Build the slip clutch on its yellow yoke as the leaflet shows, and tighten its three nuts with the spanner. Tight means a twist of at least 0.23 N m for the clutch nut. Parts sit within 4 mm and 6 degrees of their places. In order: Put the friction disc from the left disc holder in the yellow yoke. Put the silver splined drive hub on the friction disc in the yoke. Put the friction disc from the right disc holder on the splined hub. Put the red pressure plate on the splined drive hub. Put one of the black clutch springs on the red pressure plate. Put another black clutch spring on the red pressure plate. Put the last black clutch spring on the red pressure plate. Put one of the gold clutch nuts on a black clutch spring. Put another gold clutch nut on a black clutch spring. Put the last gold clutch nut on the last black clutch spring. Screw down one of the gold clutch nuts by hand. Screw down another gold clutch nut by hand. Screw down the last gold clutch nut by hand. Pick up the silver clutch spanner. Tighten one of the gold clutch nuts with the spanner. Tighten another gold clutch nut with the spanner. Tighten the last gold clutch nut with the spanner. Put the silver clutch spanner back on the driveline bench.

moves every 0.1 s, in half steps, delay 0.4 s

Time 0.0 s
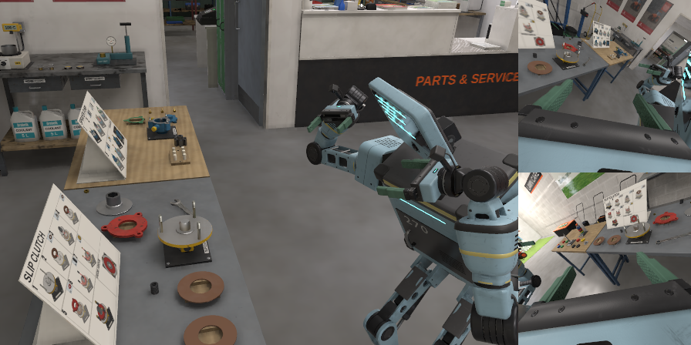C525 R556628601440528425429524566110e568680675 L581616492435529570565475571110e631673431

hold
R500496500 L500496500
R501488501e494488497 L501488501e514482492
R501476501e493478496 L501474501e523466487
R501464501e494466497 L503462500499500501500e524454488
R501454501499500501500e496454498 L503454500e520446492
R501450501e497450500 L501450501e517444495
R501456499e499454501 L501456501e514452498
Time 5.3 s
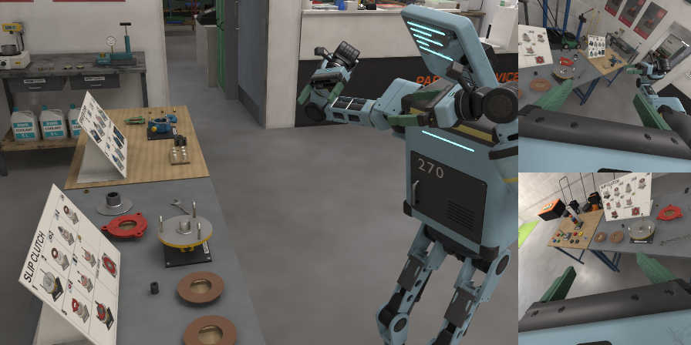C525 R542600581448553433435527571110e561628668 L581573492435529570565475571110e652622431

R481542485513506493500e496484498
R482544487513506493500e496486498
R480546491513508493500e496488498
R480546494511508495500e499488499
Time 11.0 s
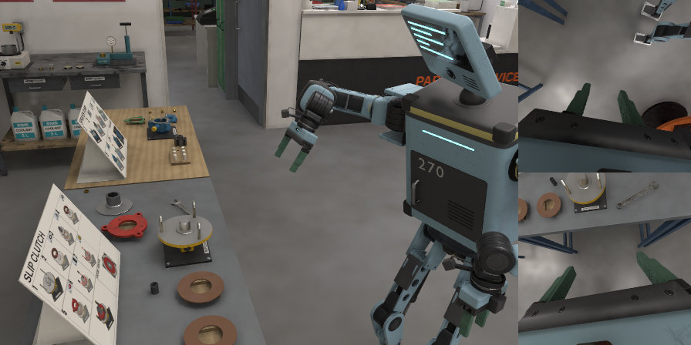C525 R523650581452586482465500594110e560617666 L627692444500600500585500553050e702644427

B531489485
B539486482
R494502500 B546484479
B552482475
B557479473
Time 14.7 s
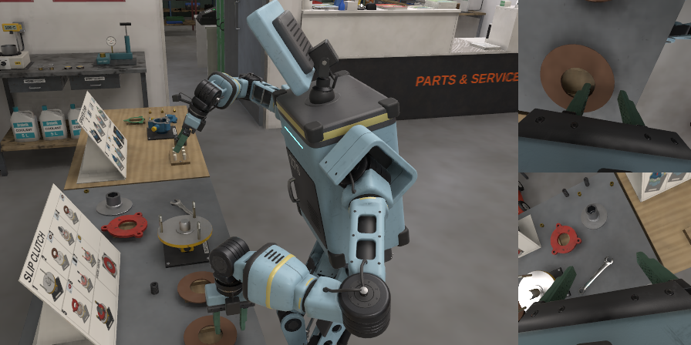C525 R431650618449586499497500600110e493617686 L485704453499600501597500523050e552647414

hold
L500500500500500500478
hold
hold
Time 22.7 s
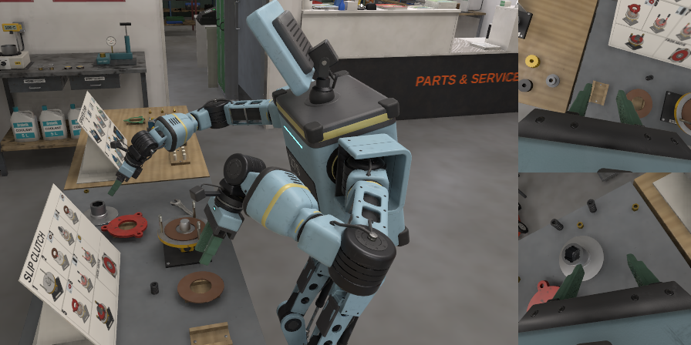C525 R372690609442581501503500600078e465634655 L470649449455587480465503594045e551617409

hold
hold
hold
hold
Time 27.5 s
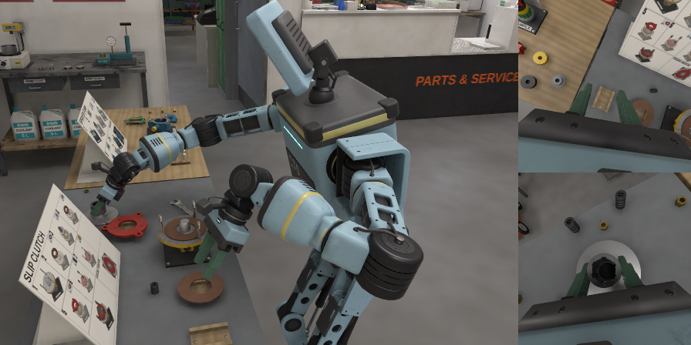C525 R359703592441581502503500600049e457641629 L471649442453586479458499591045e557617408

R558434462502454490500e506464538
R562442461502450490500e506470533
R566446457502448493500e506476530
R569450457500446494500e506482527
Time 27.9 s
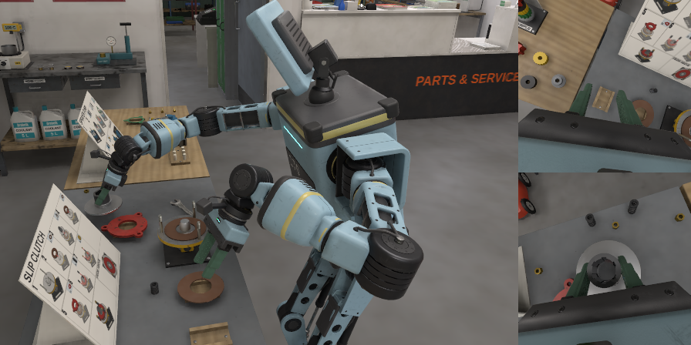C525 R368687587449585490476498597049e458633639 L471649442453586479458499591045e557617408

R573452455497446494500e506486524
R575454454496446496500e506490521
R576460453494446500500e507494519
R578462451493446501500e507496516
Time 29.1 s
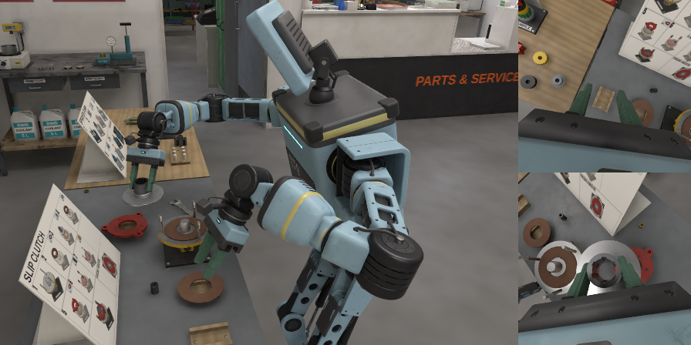C525 R413664558489583446402501520049e462628652 L471649442453586479458499591045e557617408

R509494497e501500501
Re500498500
hold
hold
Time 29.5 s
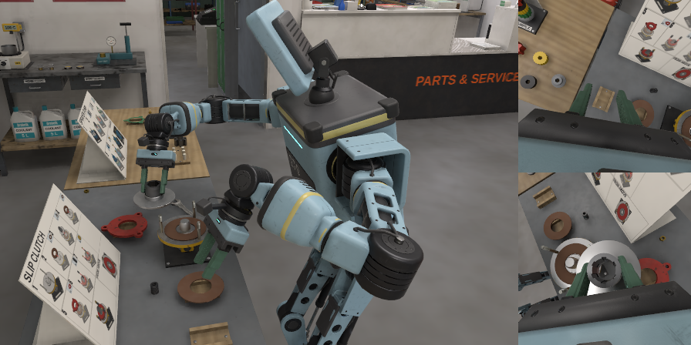C525 R421664554495581442400500508049e462630652 L471649442453586479458499591045e557617408

hold
hold
hold
hold
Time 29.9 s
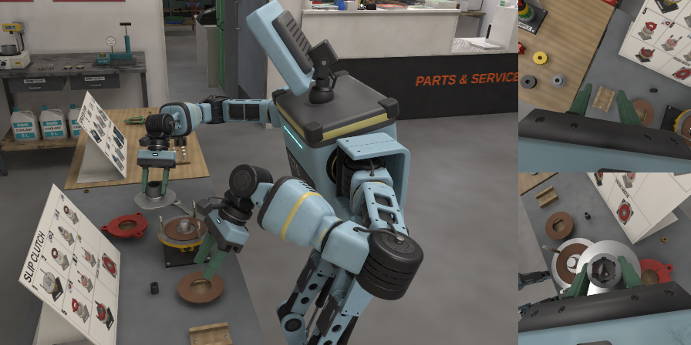C525 R421664553495581441400500508049e462630652 L471649442453586479458499591045e557617408

R503494500
hold
R501494501
hold
hold
R501494501
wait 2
R510494496
R521494491
R537496481
R550498475
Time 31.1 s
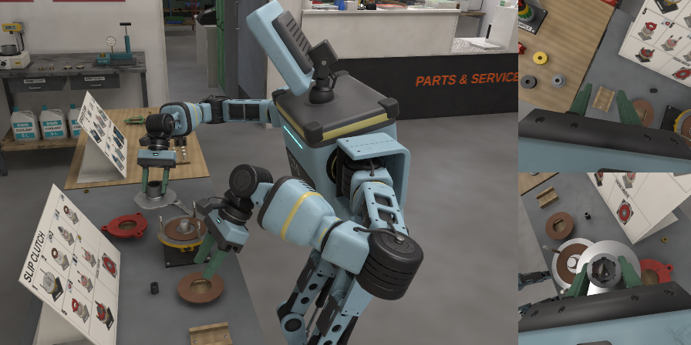C525 R421664553495581441400500508049e462630652 L471649442453586479458499591045e557617408

R562500469
R566502468
R563500468
R556498472
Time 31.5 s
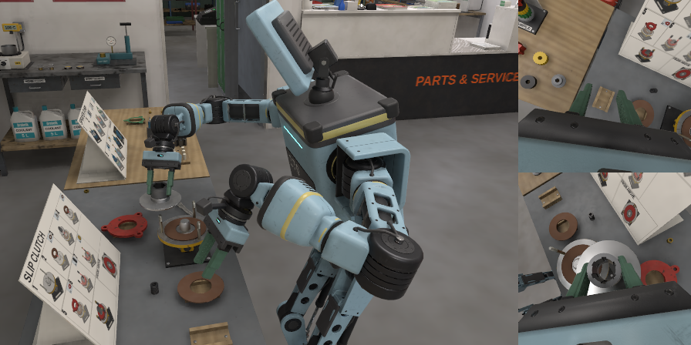C525 R427664550495581441400500508049e462630652 L471649442453586479458499591045e557617408

R542494480
R529496487
R513502496500498500500
R503512500e500500500
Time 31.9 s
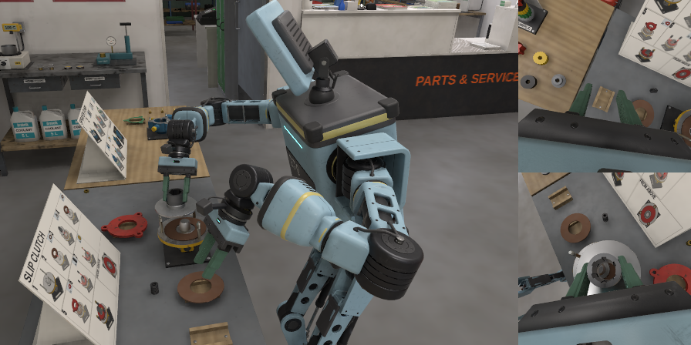C525 R441666543495581441400500508049e461631649 L471649442453586479458499591045e557617408

R499522501e503506503
R500526503e504512502
R503528503e504514502
R501526501e504512502
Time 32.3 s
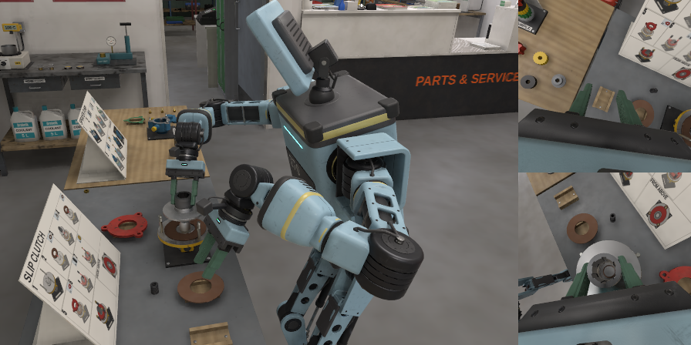C525 R445667541496581442400500507049e461632648 L471649442453586479458499591045e557617408

R501520501e503510500
R501514501e501506501
R501506501e501504501
Re501500501
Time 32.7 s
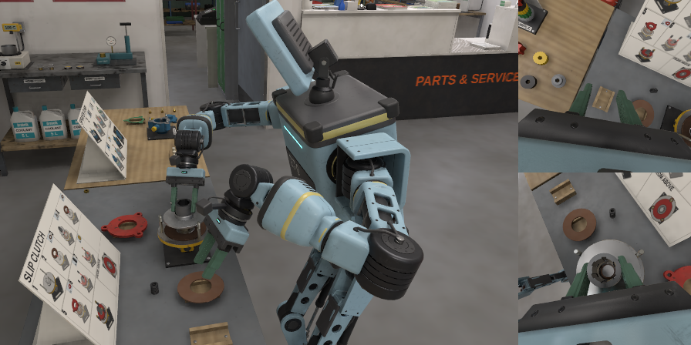C525 R445674541496581442400500507049e461634648 L471649442453586479458499591045e557617408

hold
hold
R503508500 L500500500
R503518500
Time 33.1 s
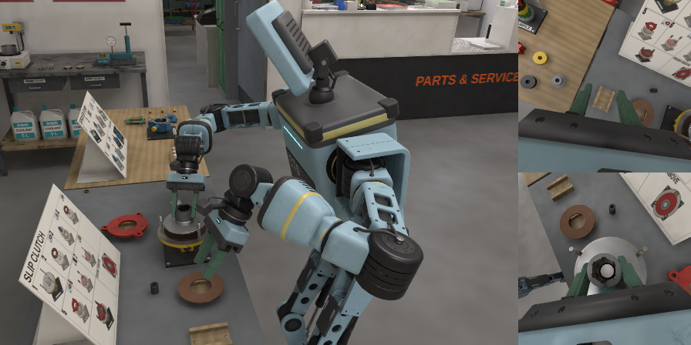C525 R445677541496581442400500507049e462636648 L471649442453586479458499591045e557617408

R501522501
R501518501
R501512501
R500506500
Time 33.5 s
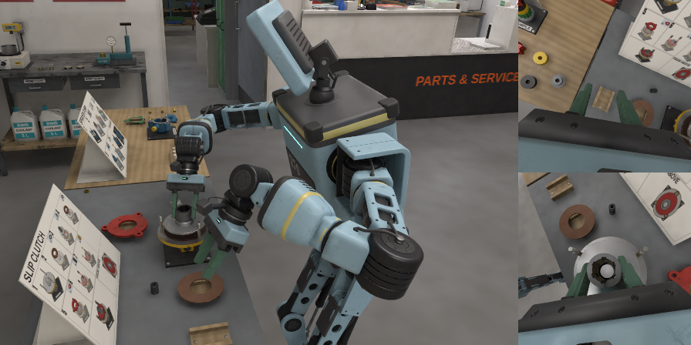C525 R445680541496581442400500507049e462638648 L471649442453586479458499591045e557617408

hold
hold
hold
hold
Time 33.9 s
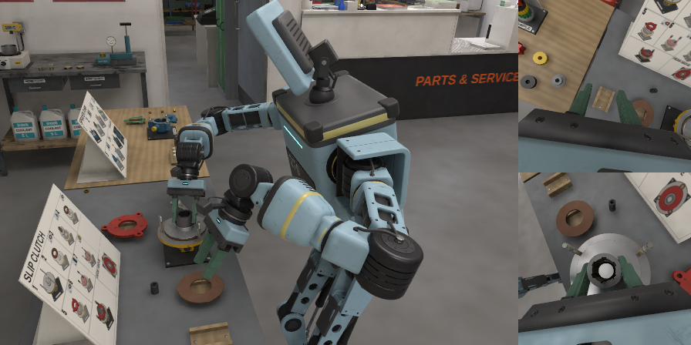C525 R445683541496581441400500507049e463639648 L471649442453586479458499591045e557617408

R500496500500500500500
hold
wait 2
R501494501
hold
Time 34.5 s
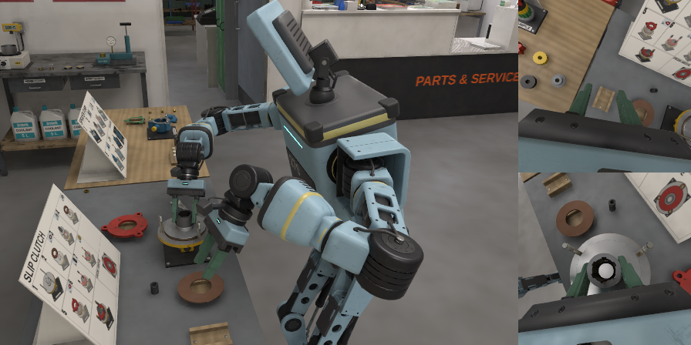C525 R445683541496581441400500507049e463639649 L471649442453586479458499591045e557617408

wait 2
R500494500500500500526 L501504504500500500460
R500500500 L501526518504500496460
R501502501 L502554537509498489460
R501488501 L501580557513498479472
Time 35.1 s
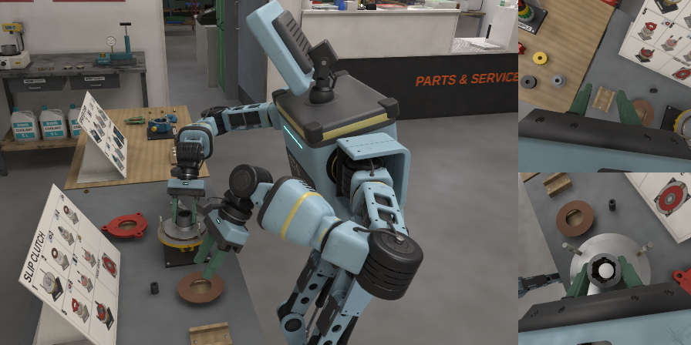C525 R445683541496581441400500507049e463639649 L471649442453586479458499591045e557617408

R500458500501504499460 L501594568516498474500
R500426494510514490460 L502602572519498471500
R505400482518526481460 L504604574519498468500
R510396458523536475460 L505602575519498468500e433538525
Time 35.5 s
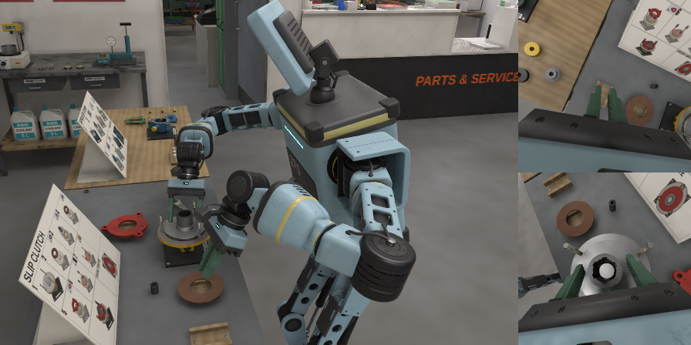C525 R445681541496581441400500507075e463639649 L471659449461591484457498590000e551620409

R515420437528542474463 L505598572519496471500e438538528
R518480420529546475500e468450370 L503582558516496476500
R519542416530548477500 L503562544512498483500
R518584431530550480500 L502538528506500492500
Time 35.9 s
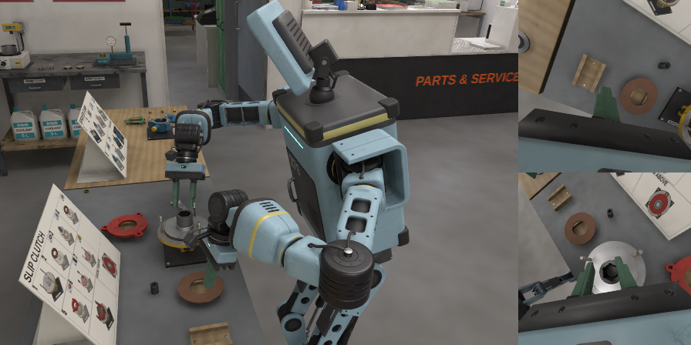C525 R446665538496586448403508521030e459632644 L472679463480598495455496589000e540627412

R513602449530550485500 L500518517502500496500
R508614468529548490500 L498508507
R508616476526546489500
R505600485521536494500
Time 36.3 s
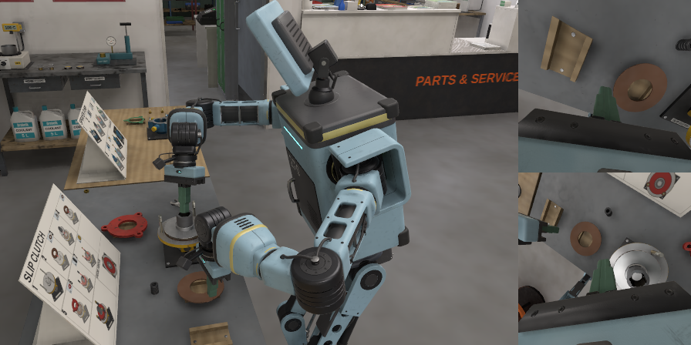C525 R450667519500596472421518559000e452623612 L472696475497600505453494588000e528636418

R503572492514524498500 L500498500
R502546496508516500500
R501526499503508500500
R500512500
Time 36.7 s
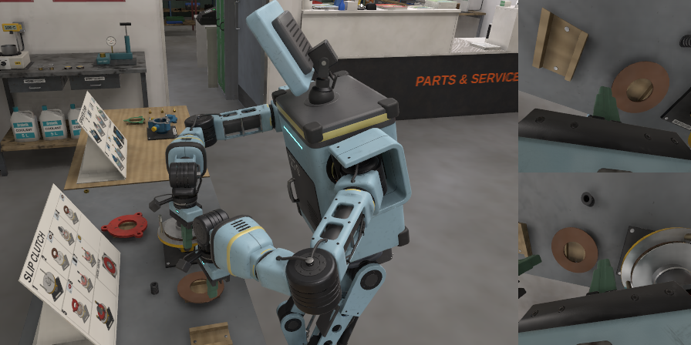C525 R452691514503600491446509584000e455632596 L472697476498600505452495588000e527637419

hold
hold
hold
hold
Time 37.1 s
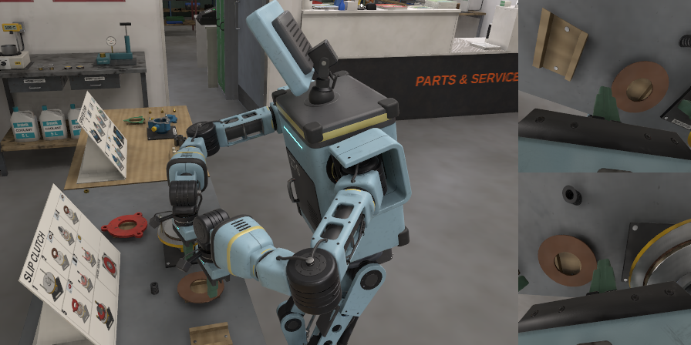C525 R452698513503600495453506588000e457635592 L472697476497600505452494588000e527636419

hold
R499500499 L500500497
hold
R499500499
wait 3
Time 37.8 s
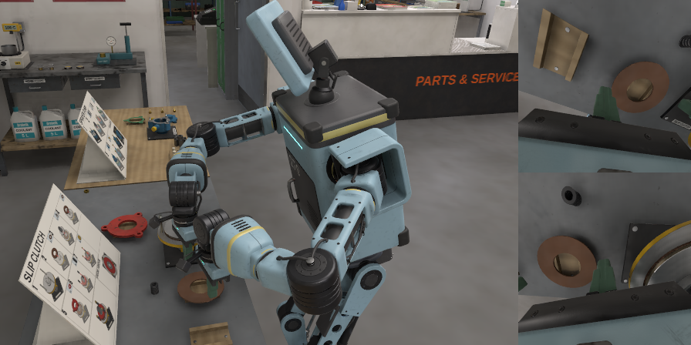C525 R452698513502600495453506588000e457635592 L472697476497600505453494588000e527636419

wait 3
R497504494500492500500 L504506504500492500500
R495510491500484500500 L508514509500484500500
R492516488500478500500 L512522513500476500500
R489520486500474500500 L515524516500472500500
R492522486500474500500 L514526515500474500500
R493524487500478500500 L510526513500478500500
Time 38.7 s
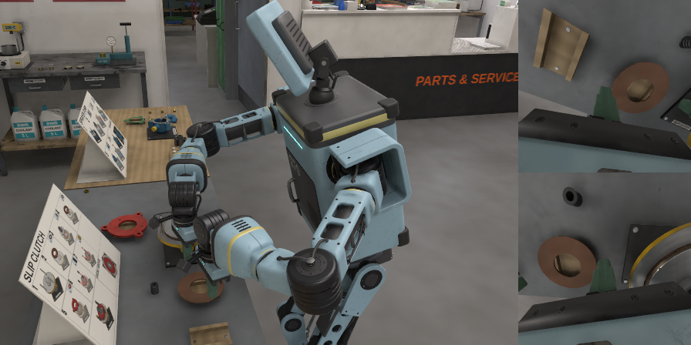C525 R451699512503600495449506586000e457636591 L473698477497600505449494586000e528637419

R497520491500486500500 L504524510
R502516496 L500518506500496500500
R503510497 L500510503
R501506499 L499506501
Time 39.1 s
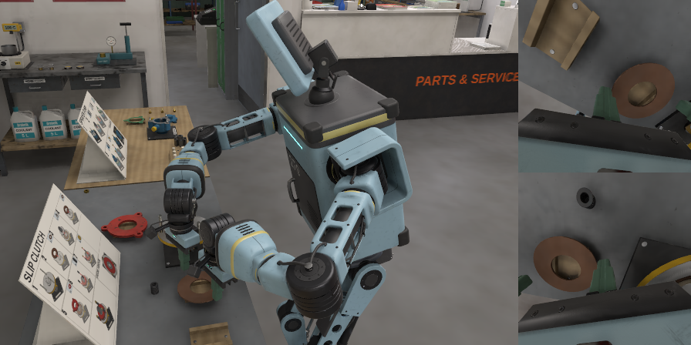C525 R449702510504600495436506577000e459637588 L475702479496600504435495576000e528640420

hold
hold
hold
R504502496 L497500503
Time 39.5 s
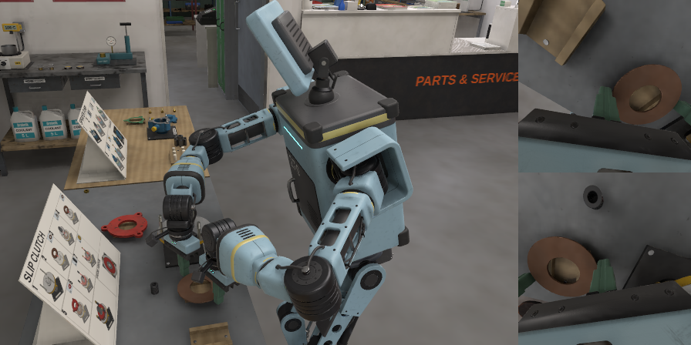C525 R449706508504600496431506572000e460639586 L476706481496600504431495572000e527642421

R507502490 L494500508
R509502489 L491500511
R512500489 L488500511
R513500488 L488500511
hold
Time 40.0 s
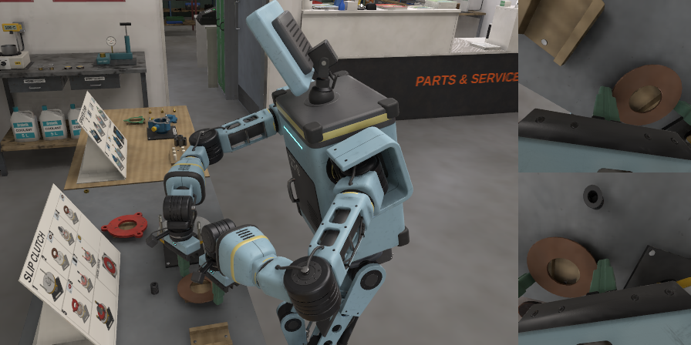C525 R450707508504600496431506573000e460639585 L475707481497600504431495572000e526643421

hold
hold
R513490488 L490490510
R512474489497500497500 L487474510504502504500
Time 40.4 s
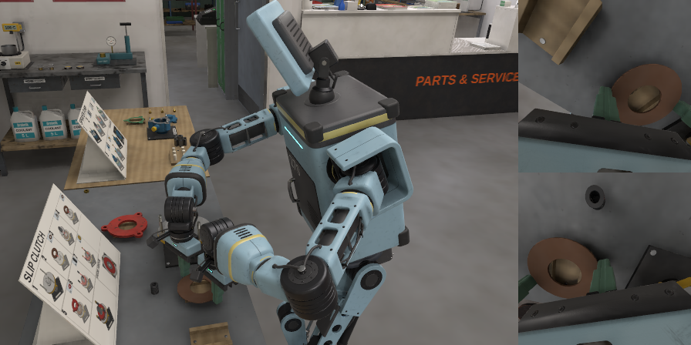C525 R450707508502600497432504573000e460639584 L475707481498600502431497572000e525643422

R504442493497504497500 L474442511504506504500e486470500
R497418500496510496500 L461418512504512504500
R488408508494514497500 L451406518504516504500
R488414517496516496500 L450410528503518503500
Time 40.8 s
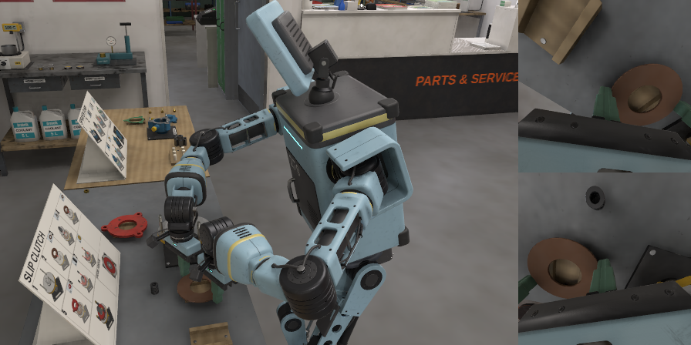C525 R449704508502600498432503574000e460638585 L475705481498600502431497572000e525642422

R485416528496516496500 L446414539503520503500
R486420538496516496500 L443420548504520504500
R486428549496518496500 L444428561506522503500
R487440559496518496500 L447438572506522503500
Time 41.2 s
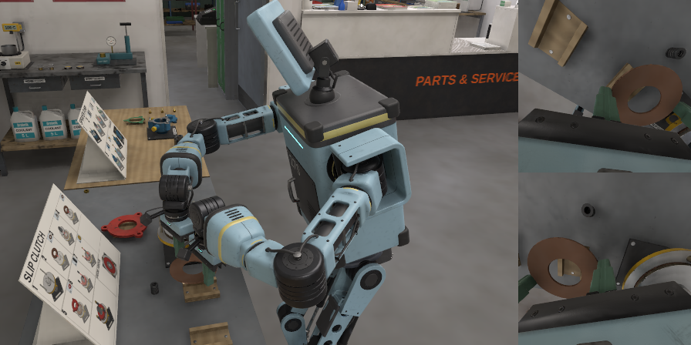C525 R445687512501600497440503580000e457628590 L467687483498600503439497579000e518634424

R489452570494520497500 L452450586504522504500
R496464578494520497500 L458462595504522504500
R505478584496518496500 L470478602506522503500
R516492587496516496500 L481492606506520503500e450490569
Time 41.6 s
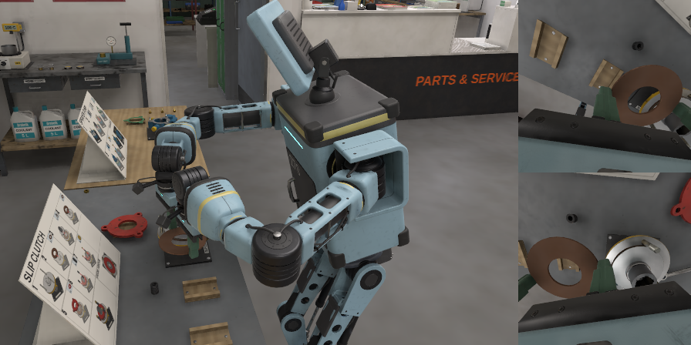C525 R440673523501600497451503587000e454622598 L458674491499600503449497586000e510630430

R530506584494516497500 L497506605506520503500
R542514576494516497500 L511514599506518503500
R545518556497512497500 L522518581506514503500
R543516534497508497500 L524516560506510503500
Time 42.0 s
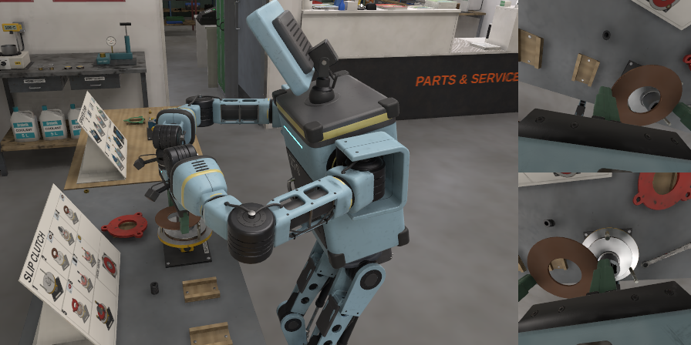C525 R438667542501600497464503593000e452619617 L452668508500600503463497593000e497626443

R532514514 L519512540506508503500
R523508501494502497500 L510508529
R513502493 L504502521
hold
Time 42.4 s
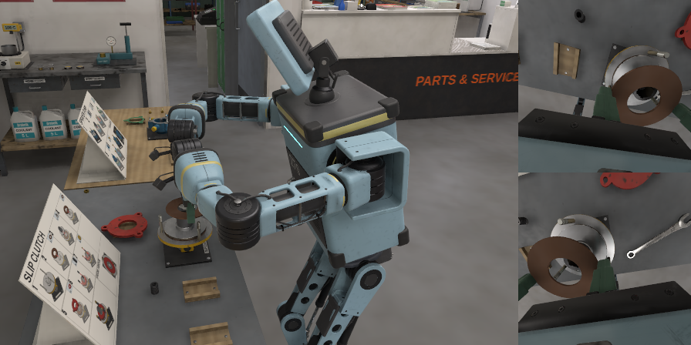C525 R445671559500600497475503597000e455621636 L454671524500600503473497596000e490626455

hold
hold
hold
hold
